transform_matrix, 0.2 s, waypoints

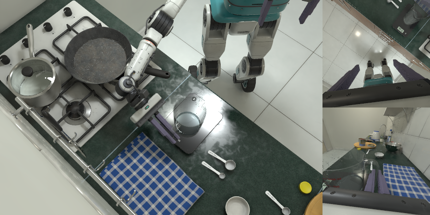R 695 -399 89, 66 65 -37, 69 -72 -5, 10. L 372 -26 326, 0 0 -100, 0 -100 0, 128. Camera 1049 -451 1158, -41 1 -91, 4 100 -1
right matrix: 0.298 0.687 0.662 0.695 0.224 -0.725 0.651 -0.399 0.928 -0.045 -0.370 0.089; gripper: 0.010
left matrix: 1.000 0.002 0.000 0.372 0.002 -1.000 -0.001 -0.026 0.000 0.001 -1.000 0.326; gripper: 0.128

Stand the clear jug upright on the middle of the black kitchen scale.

right matrix: 0.298 0.684 0.666 0.695 0.226 -0.728 0.647 -0.399 0.928 -0.043 -0.371 0.089; gripper: 0.034
